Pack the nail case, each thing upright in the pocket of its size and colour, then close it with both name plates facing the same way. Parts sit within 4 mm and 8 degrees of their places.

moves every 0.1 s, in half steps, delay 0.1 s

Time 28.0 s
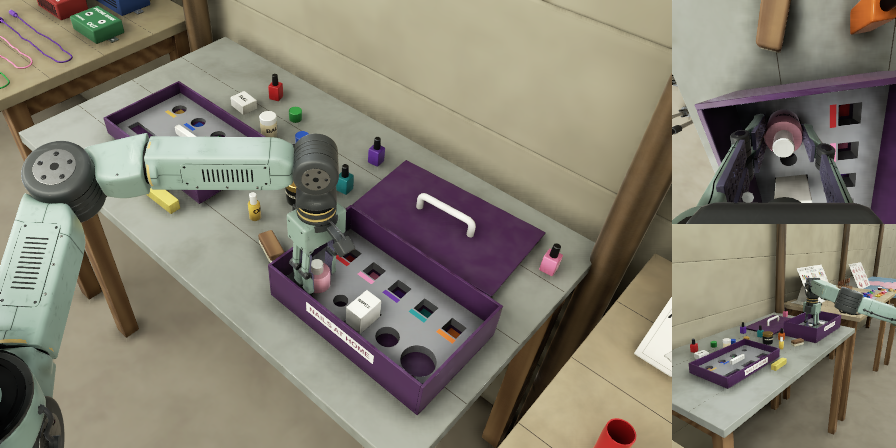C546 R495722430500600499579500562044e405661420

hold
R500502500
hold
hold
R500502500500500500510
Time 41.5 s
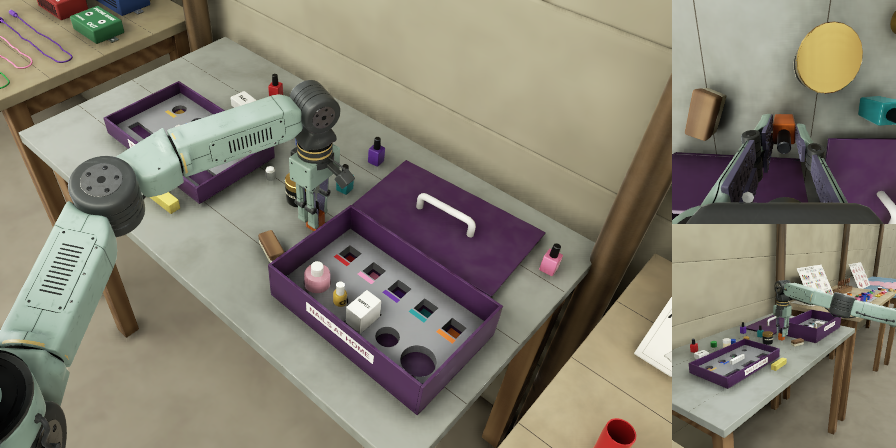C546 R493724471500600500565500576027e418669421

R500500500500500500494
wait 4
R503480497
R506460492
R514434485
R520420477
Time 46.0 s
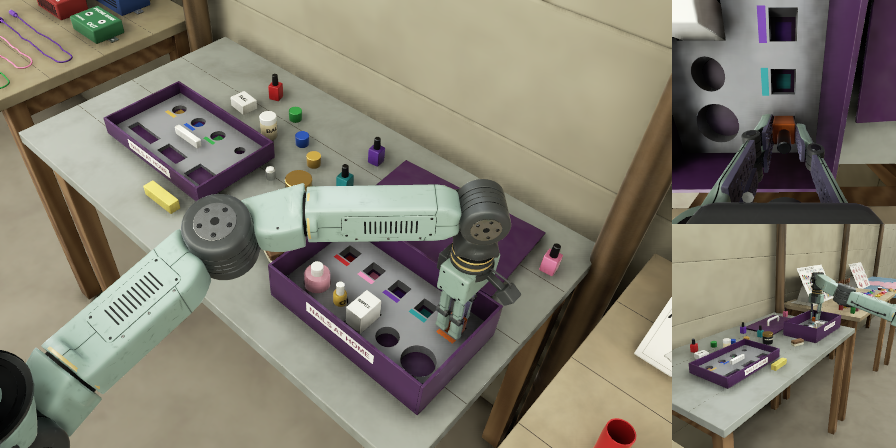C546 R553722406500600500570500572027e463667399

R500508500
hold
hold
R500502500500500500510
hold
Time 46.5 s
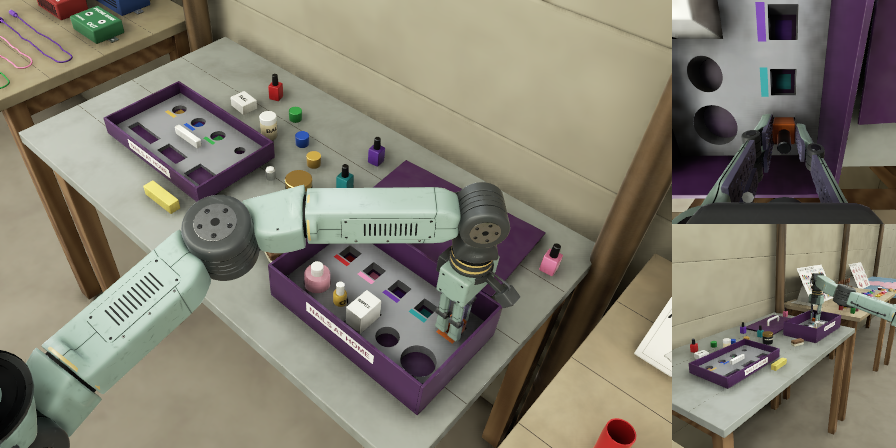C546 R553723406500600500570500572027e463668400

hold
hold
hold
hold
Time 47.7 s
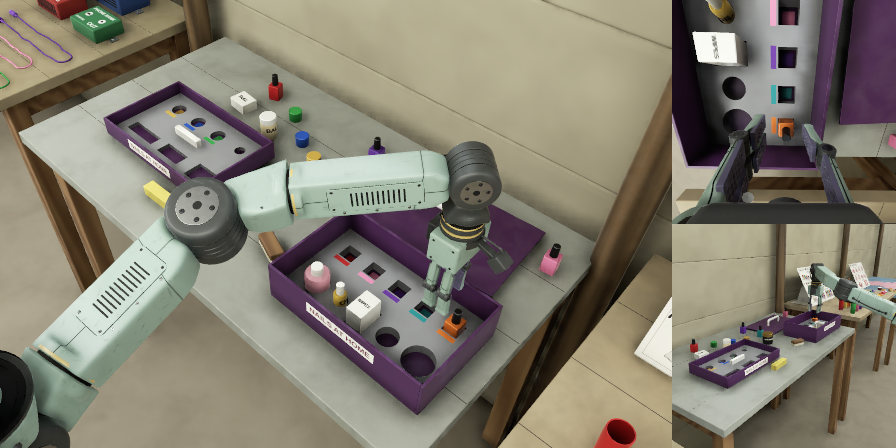C546 R544707412500600500567500574046e455660403

R409494563500488500500
R410494561498490501500
R413496561498490501500
R412496563498488501500
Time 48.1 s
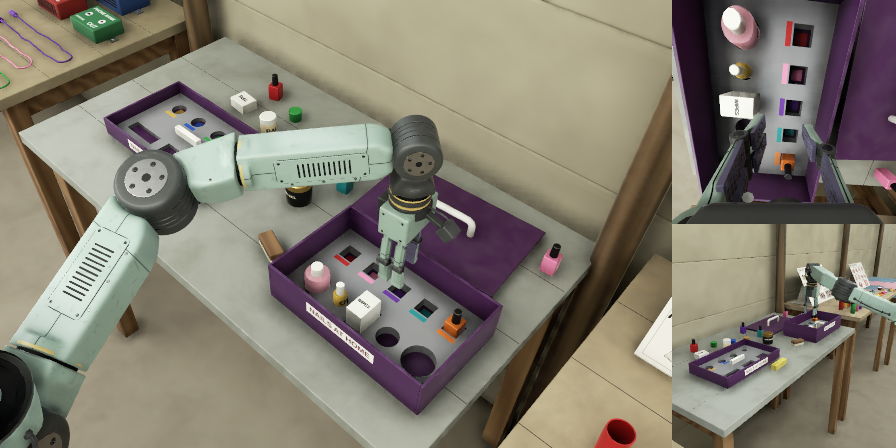C546 R528706423500600500562500579046e441657410

R410494561498488501500
R410496561500490503500
R416496559501490502500
R424496552500490500500
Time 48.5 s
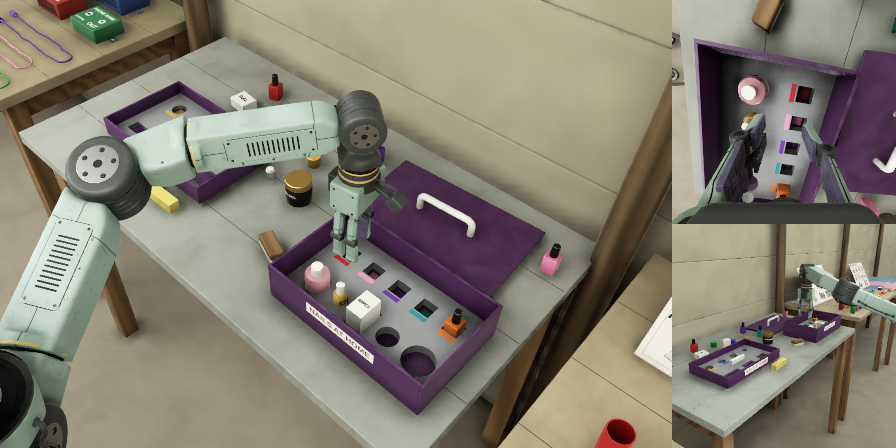C546 R507705437500600500555500584046e420655416

R434496546500492500500
R449496536498494501500
R473498518
R490500506
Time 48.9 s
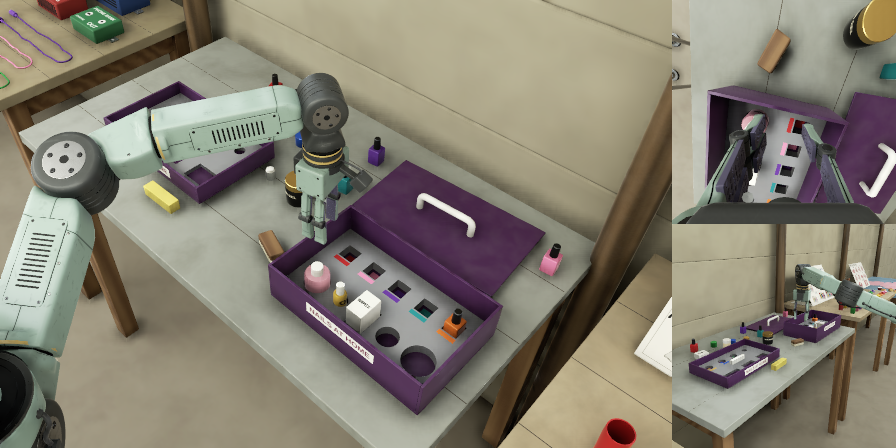C546 R497704445500600500551500586046e412655417

hold
hold
B503502500
B511507500
B522515500
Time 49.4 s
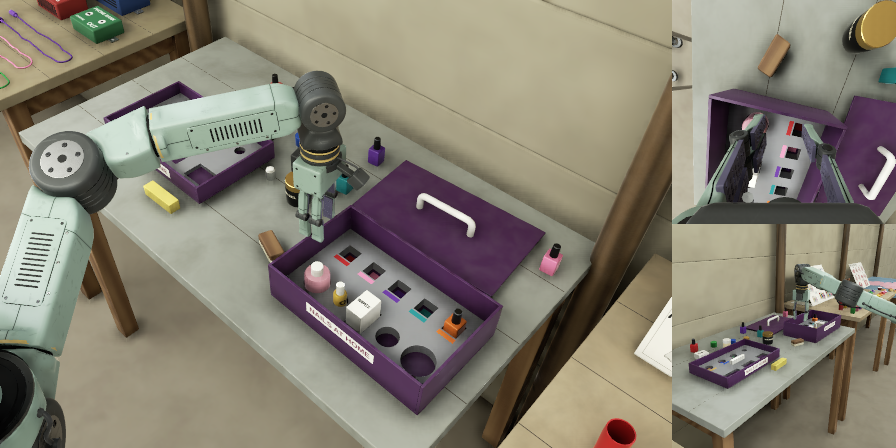C546 R497704446500600500551500586046e411655419

B533523500
B543529500
B550534501
B553536501
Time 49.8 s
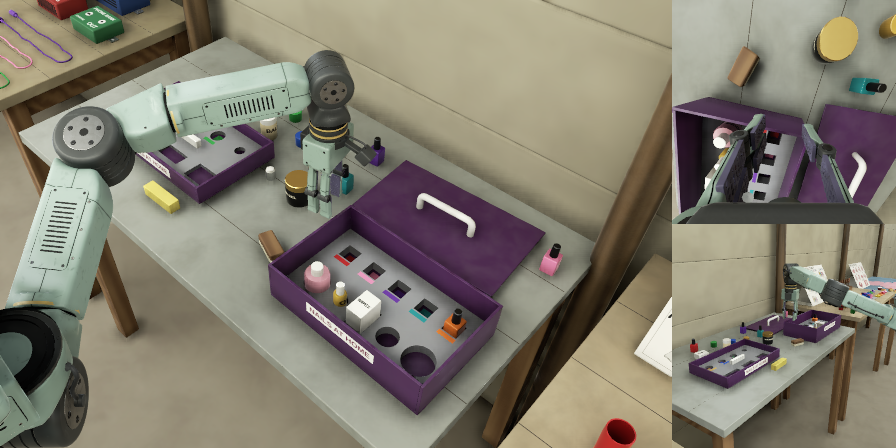C546 R501704466500600500551500586046e416655439

B553536500
B550534500
B545530500
B535523500
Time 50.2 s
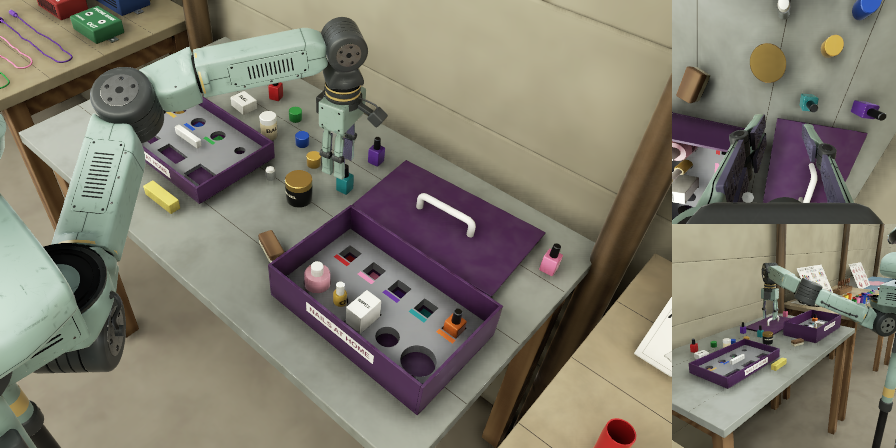C546 R506704489500600500551500586046e420655458

B524516500
B512509500
hold
hold
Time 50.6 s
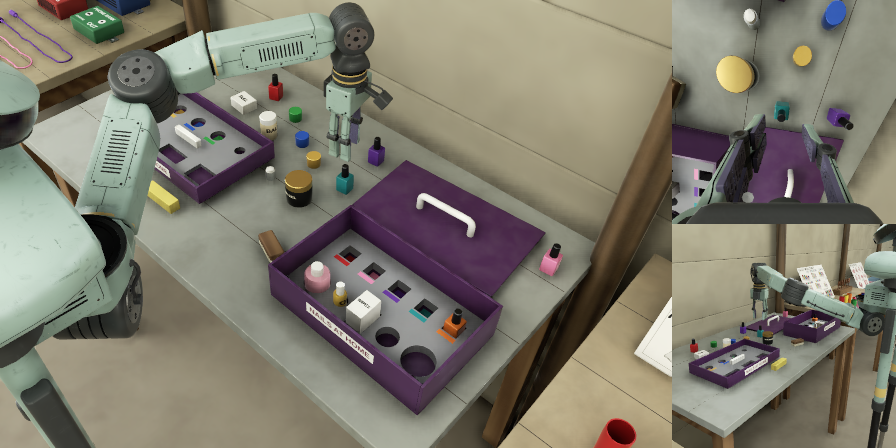C546 R509705500500600499551501586046e424655472

hold
hold
hold
hold
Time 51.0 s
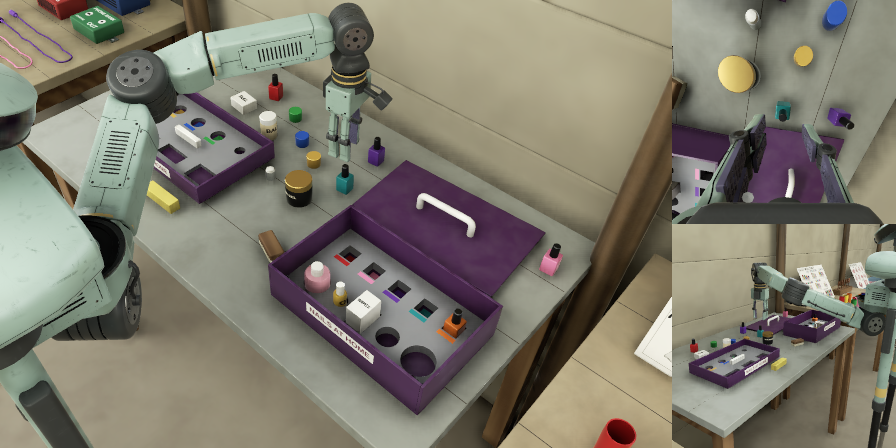C546 R508704499500600500551500586046e423655471

R500502500
R499520498500506500500
R497540497500510500500
R499558498500510500500
R499566498500506500491
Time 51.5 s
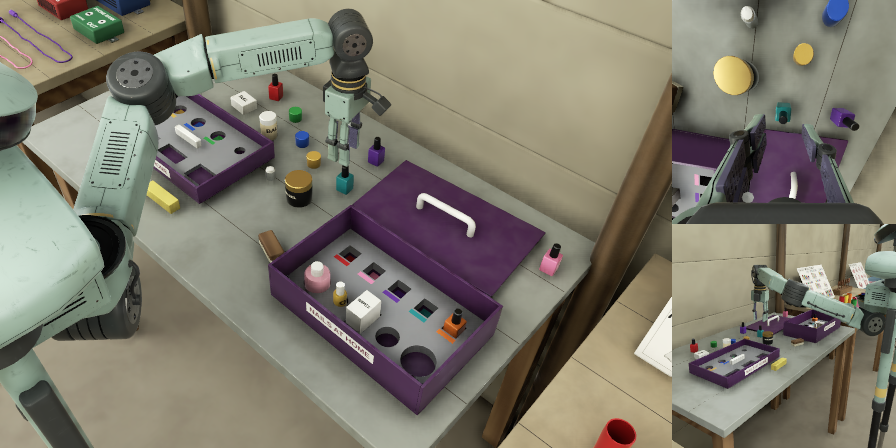C546 R508710499500600500554500584046e422658473

R499564498500504500500
R500554500
R500538500
R500526500
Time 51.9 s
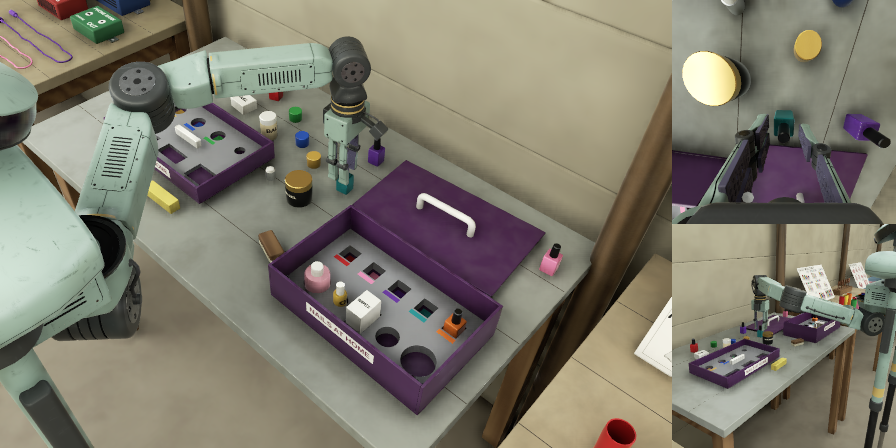C546 R508721499500600500556500583037e421663474

R500514500
hold
hold
R500500500500500500485
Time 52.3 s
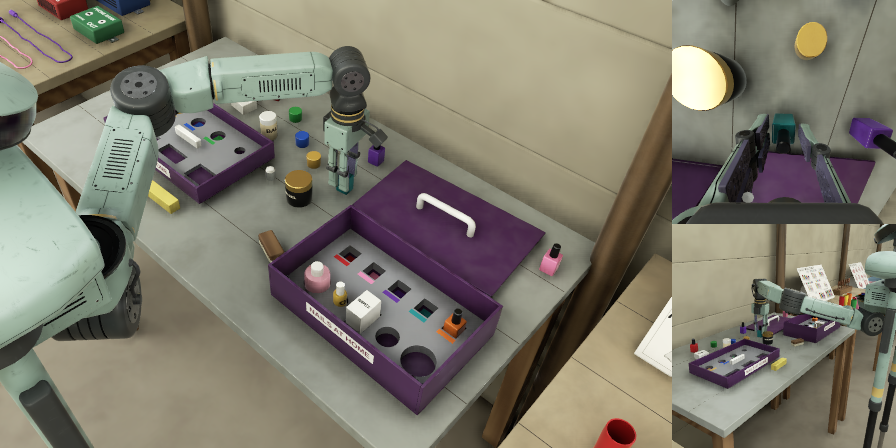C546 R508725499500600500556500583037e421664475

hold
hold
hold
hold
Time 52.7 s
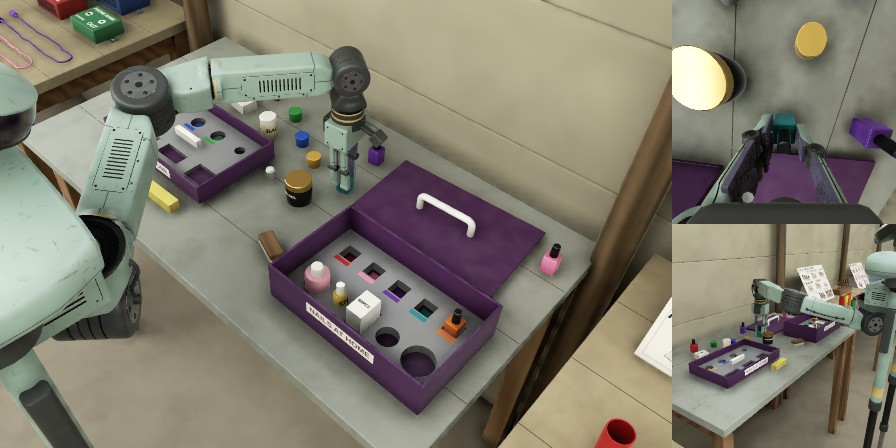C546 R508725499500600500556500583027e421664475

hold
R500500500500500500494
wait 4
R504482489
R510464475
R521450451500502500500
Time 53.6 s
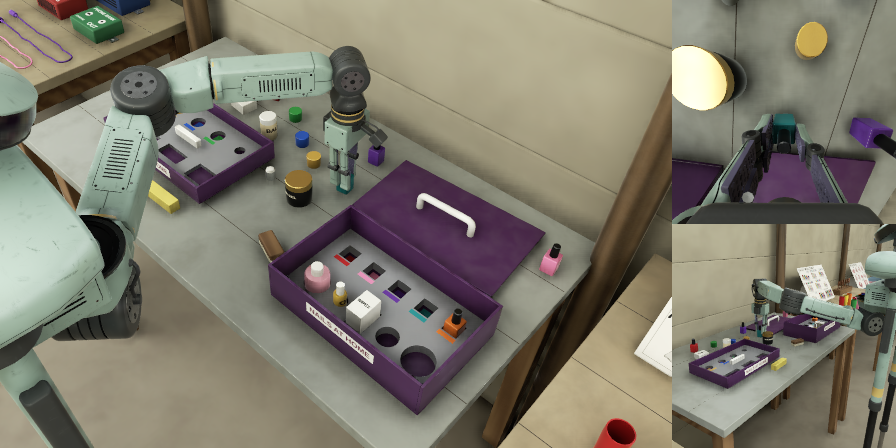C546 R509724498500600500556500583027e421664475

R530450430500504500500
R535448415500506500500
R538446407500506500500
R538448407500506500500
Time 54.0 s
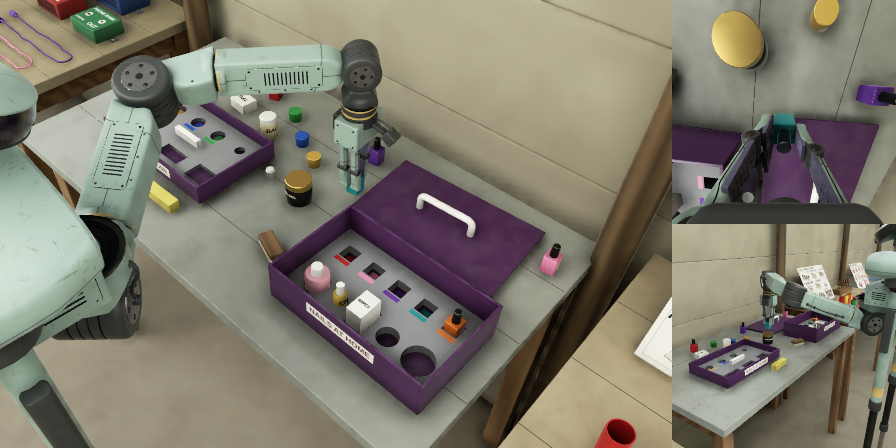C546 R514713484500600500559500581027e425658472

R540450408500506500500
R540454402498506501500e549494490
R542460401498506501500e555502490
R543476397497506500500
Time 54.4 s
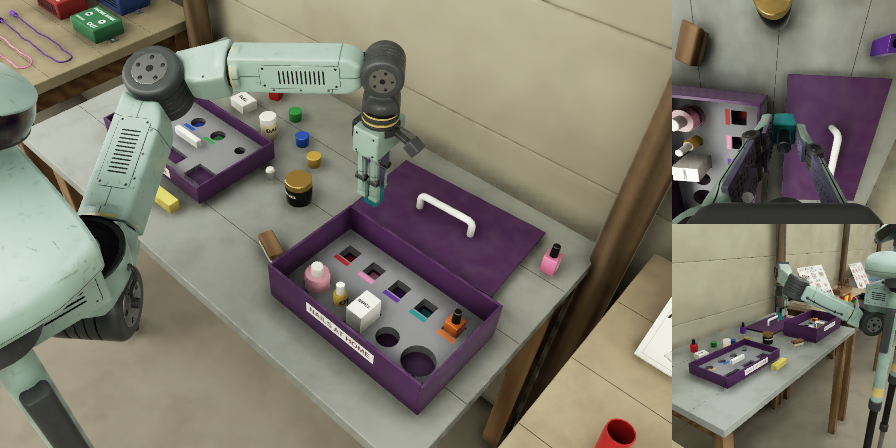C546 R523701462500600500562500578027e436653469

R542490398500506500500
R544498394500506500500
R544502394500506500500
R543510397499506498500
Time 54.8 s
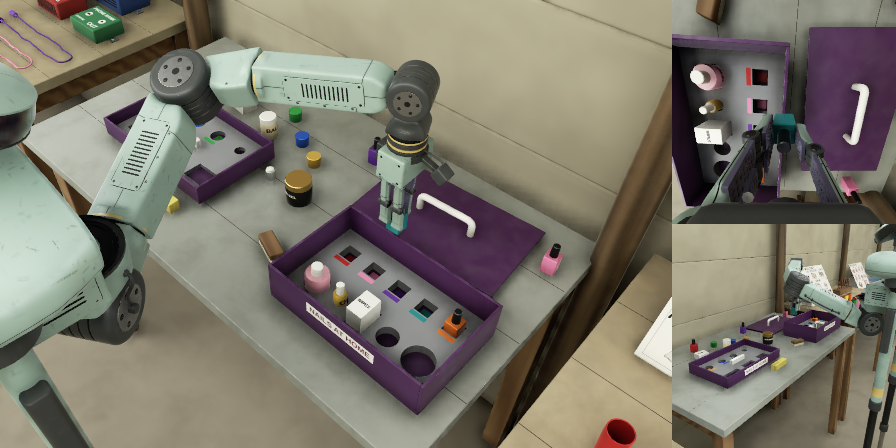C546 R531699443499600501565500576027e445651465

R542518398499506498500e567518477
R537532411499506498500e565538484
R530546430e555540487
R519556455499504498500
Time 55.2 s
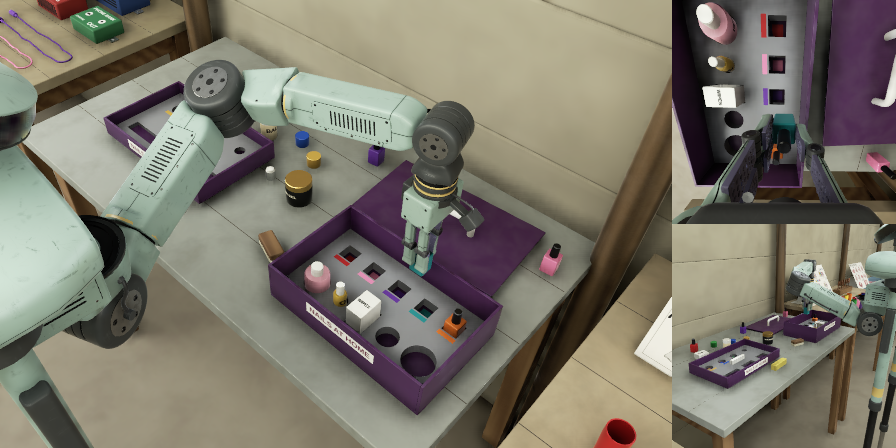C546 R540703422500600500569500573027e459654460

R509558477
R502550493
R502536499500500500500
R501520502
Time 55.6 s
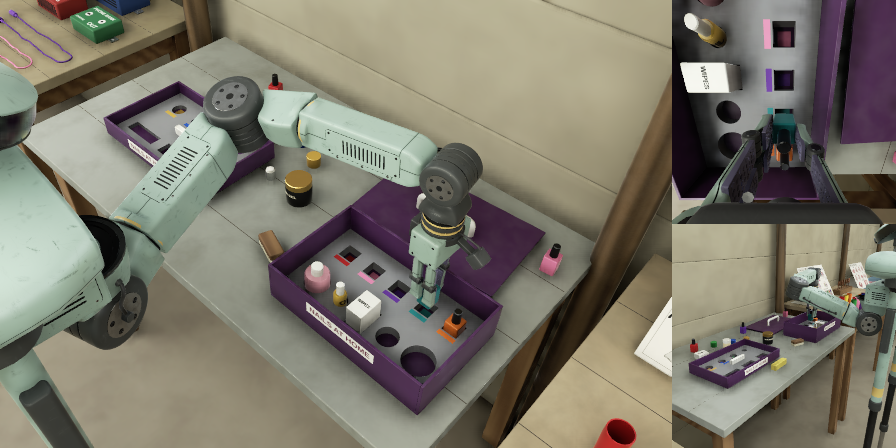C546 R542714416500600500570500572027e464660460

R500506500
hold
hold
hold
R500500500
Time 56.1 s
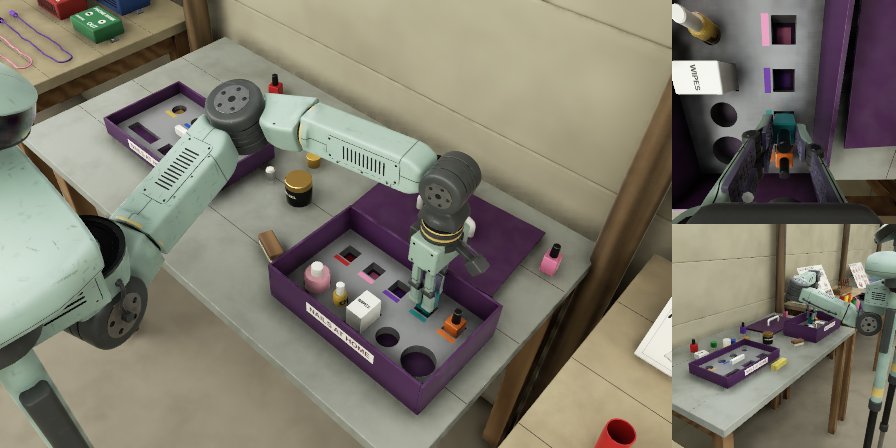C546 R543717416500600500570500572027e464661460

R500502500
R500508500
R500512500
R498512501
R498510501
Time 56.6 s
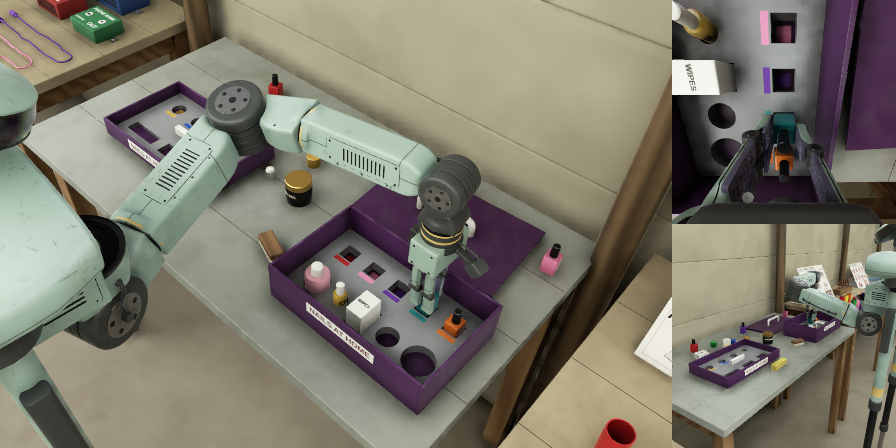C546 R543719416500600500570500572027e464662460

R500512500
R500512500
R500512500
R500512500
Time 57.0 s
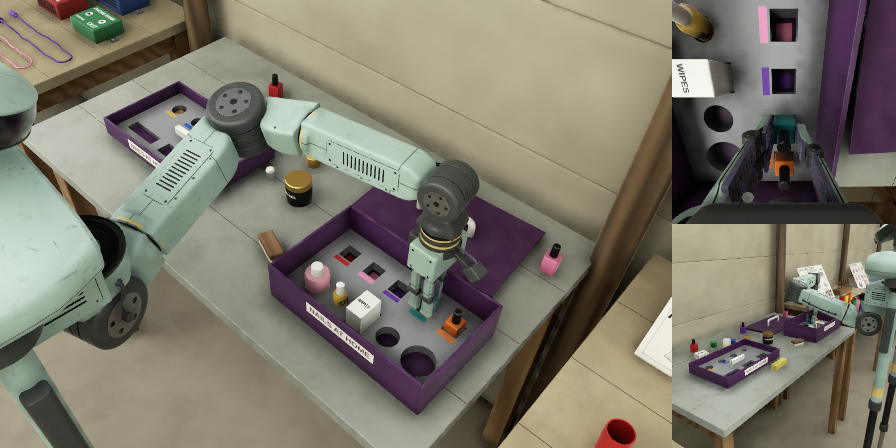C546 R542721416500600500570500572027e464663461

R500512500
R500508500
hold
hold
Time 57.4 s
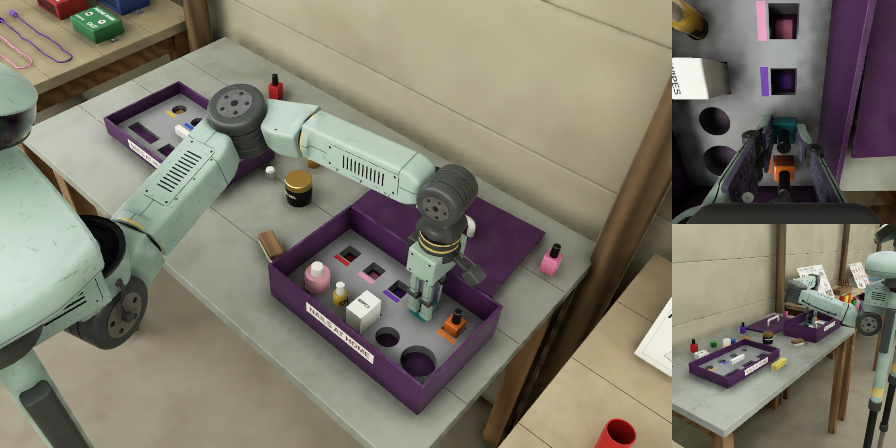C546 R542723416500600500570500572027e464664461

R500500500500500500510
hold
hold
hold
hold
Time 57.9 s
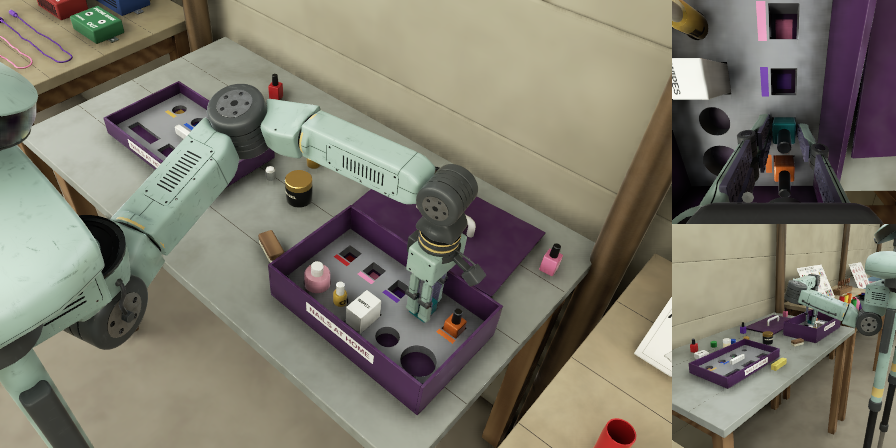C546 R542723416500600500570500572037e464664461

hold
R500480500
R500456500
R496436501
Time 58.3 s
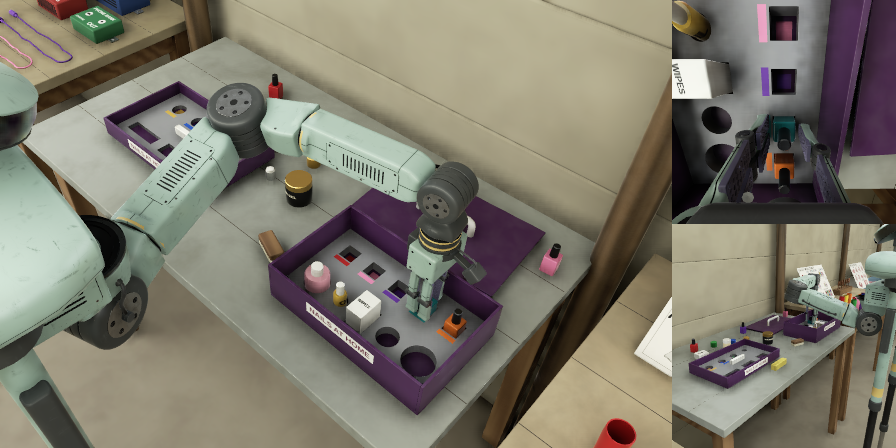C546 R542720416500600500570500572037e464663461

R487432506500502500511
R466446519500504500500
R442466534500508500500
R420486545501512502500
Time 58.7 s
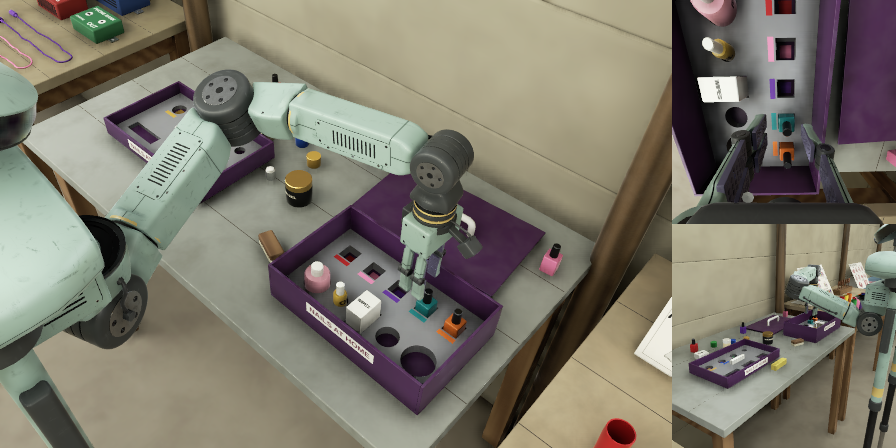C546 R536708420501600500572499570048e457657463

R404494554500514503500
R399496555498514501500
R398496556498514501500
R396496554500516503500
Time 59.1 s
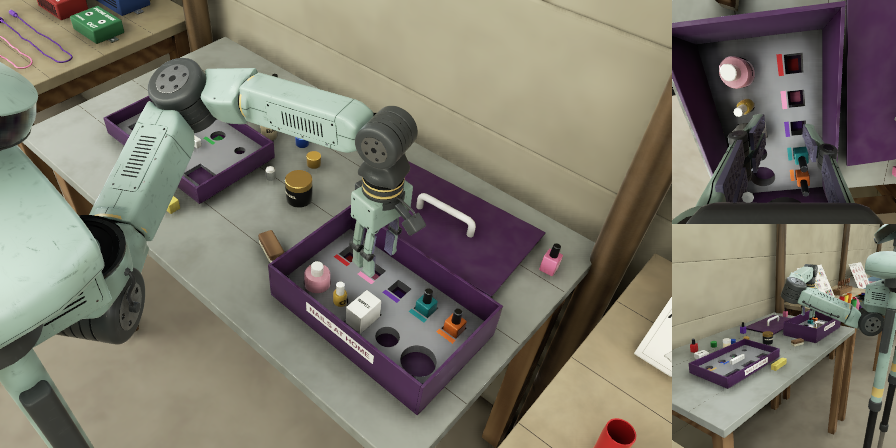C546 R518706429501600500578499563048e441657469

R396498554500516503500
R398498556500514503500
R399500555500514503500
R407508551500514503500e384500491
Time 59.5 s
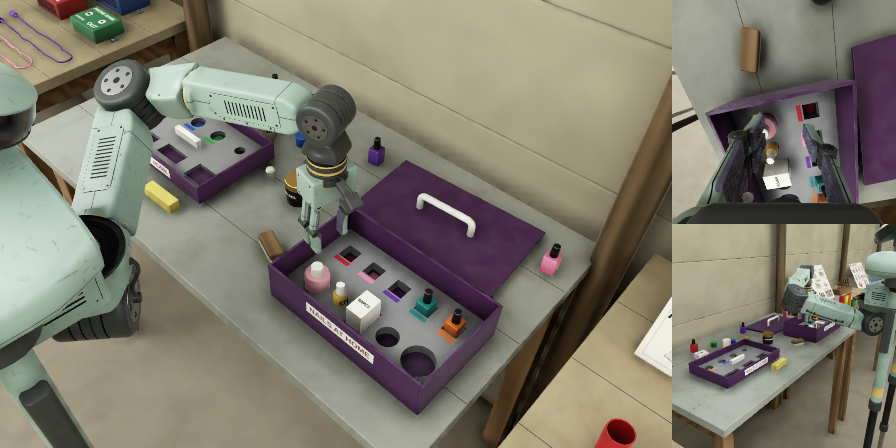C546 R494706442500600500585499553048e411663474

R414520547501512502500e392502485
R424538541501512502500e409526489
R433552536498510501500e424544491
R450552527498508501500
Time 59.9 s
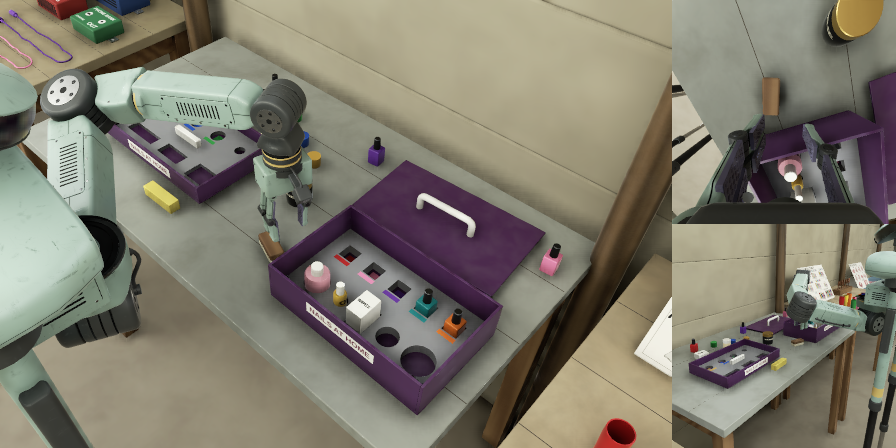C546 R478713451500600500589499545048e391667471

R466540519
R479524510501502502500
hold
hold
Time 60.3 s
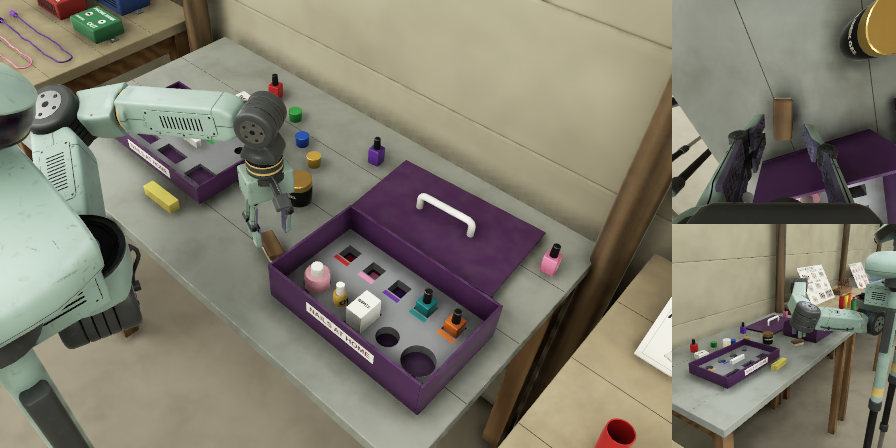C546 R473718454500600500590500544048e385671470

hold
R498514504
R495528507500500500491
R495534504
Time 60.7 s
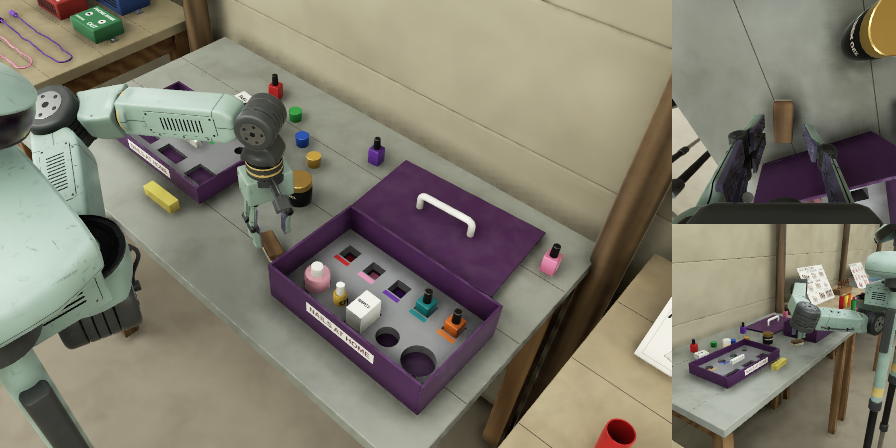C546 R473720454500600501590500544048e385671470

R498532501
R500526500
R500520500
hold
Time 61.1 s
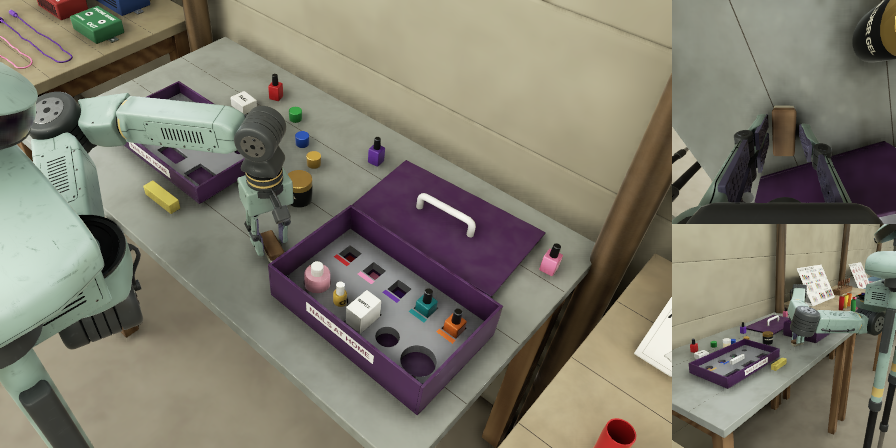C546 R472727455500600500590500544039e384675471

hold
hold
R500500500500500500485
hold
hold
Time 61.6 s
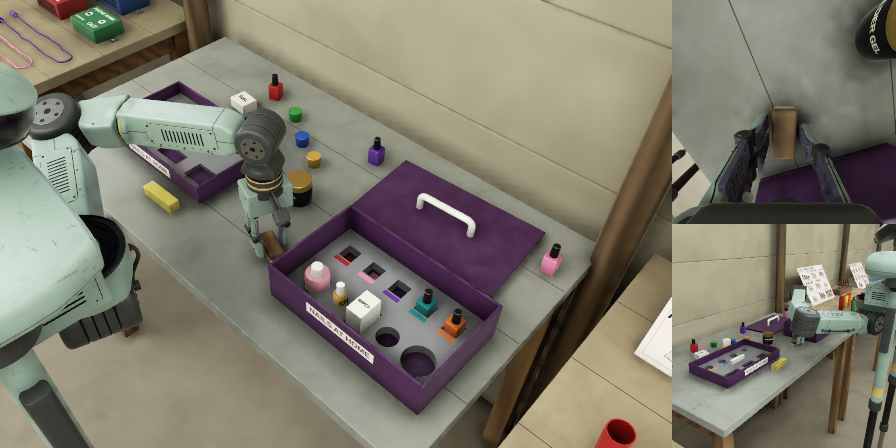C546 R472727454500600500590500544039e384676471

hold
hold
hold
R500500500500500500494
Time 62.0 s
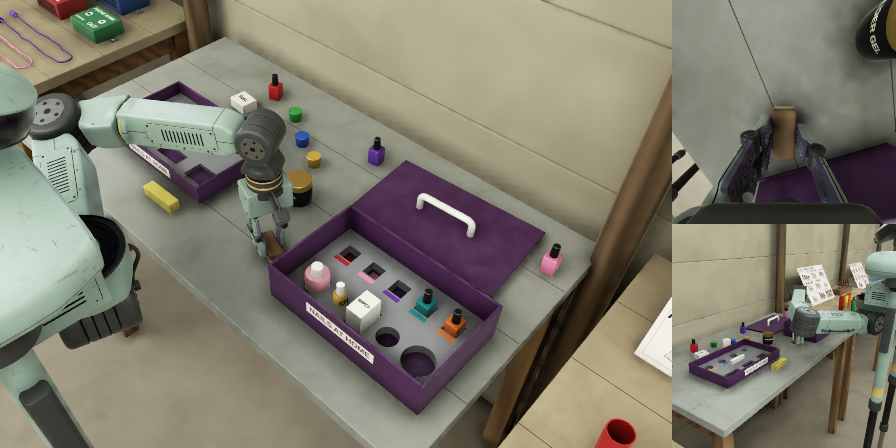C546 R472727454500600500590500544029e384676471

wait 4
R492484509
R481468521500498500500
R464462541500494500500
R447462561500490500500e444472466
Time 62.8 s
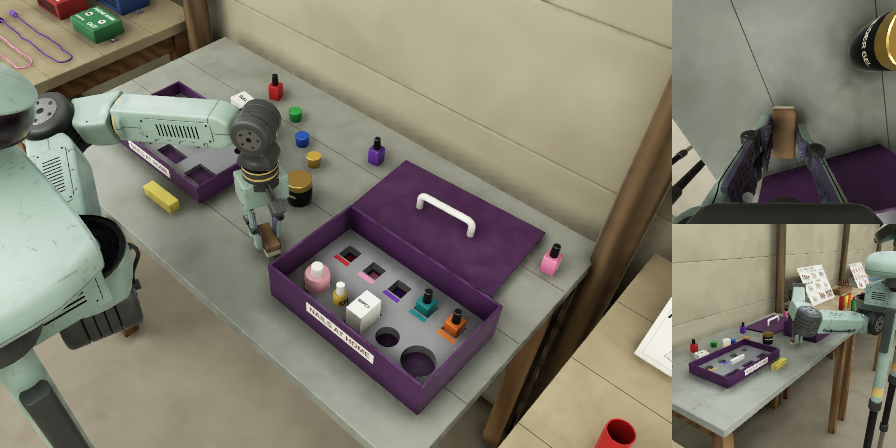C546 R470723457500600501590500544029e382674470

R435462574498488501500e433458455
R430460578500488500500
R429462580501488502500
R429466580501486502500e455464457
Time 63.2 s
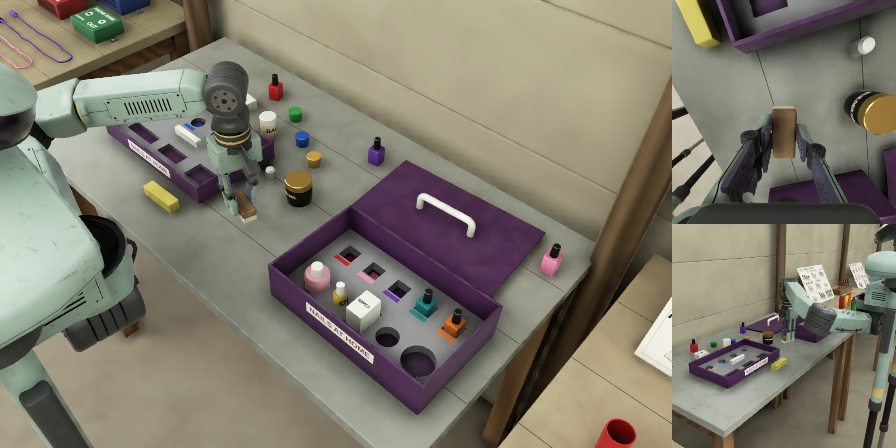C546 R456715473501600500586500552029e369669462

R430476581501486502500e462462459
R428486582501486502500e468484469
R427496584500488500500
R427502584500488500500
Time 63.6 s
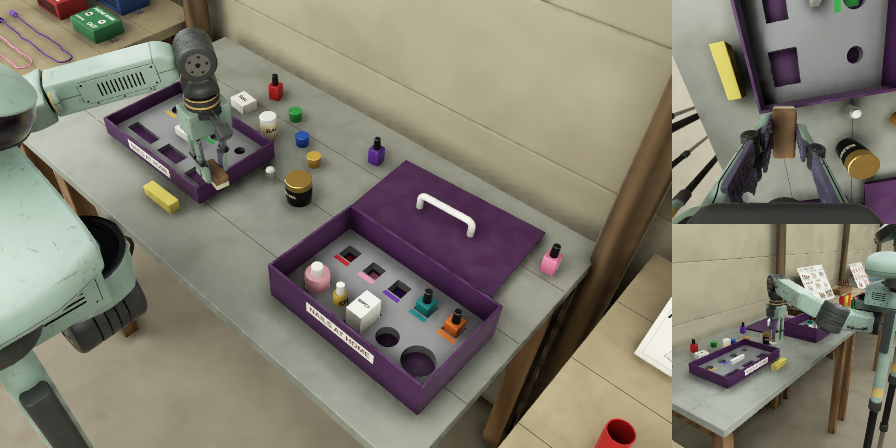C546 R439710492500600500580500561029e359665453

R424508583501486502500
R427514584503486500500
R430520581503488500500
R434524577501488502500
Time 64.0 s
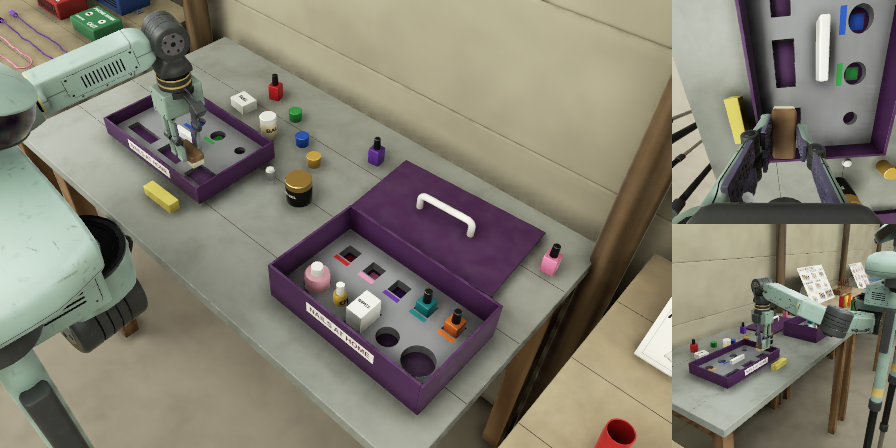C546 R425712507501600500574500567029e357667451

R444526564501490502500
R458528549501492502500
R475528532
R487526519
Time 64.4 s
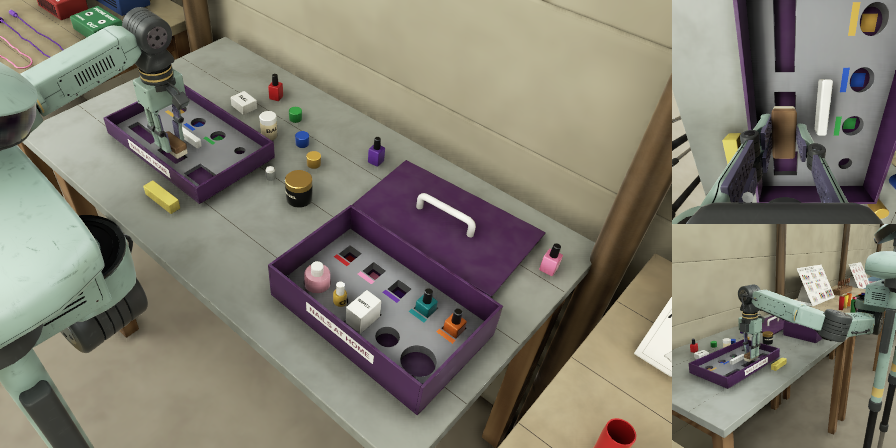C546 R414718520500600499569500572029e356671452

R495516507503500500500
hold
hold
hold
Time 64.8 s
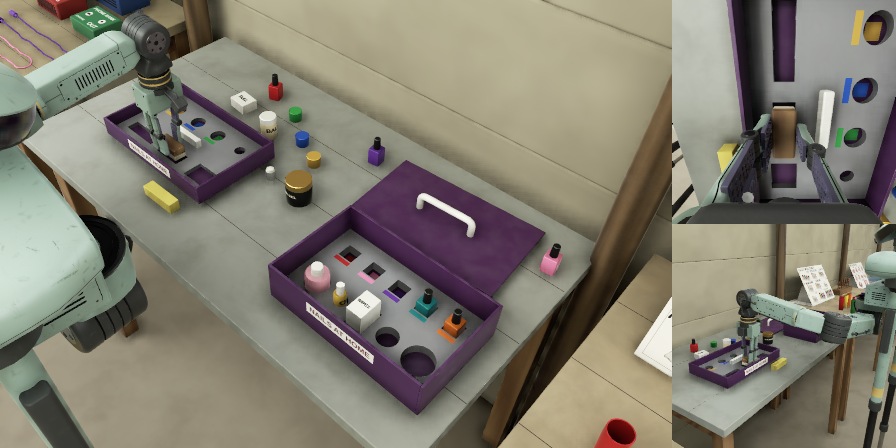C546 R413720521500600501569500572029e356672452

hold
R500502500
R500504503
R500508503
R500510500
R500512500
